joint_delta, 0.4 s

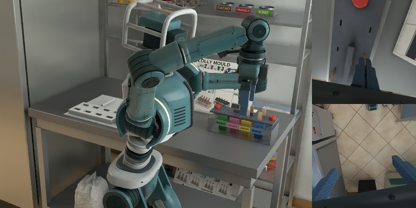R joints -16 141 43 82 -41 108 -153, 387 -294 492, 0 0 -100, 0 100 0, 110. L joints 91 16 89 96 89 90 58, 249 620 154, 0 0 -100, 17 99 0, 1. Torso joints 420. Base. Camera 520 -1452 930, -30 88 -36, 94 33 2

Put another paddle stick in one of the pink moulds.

L478502533498524475500499
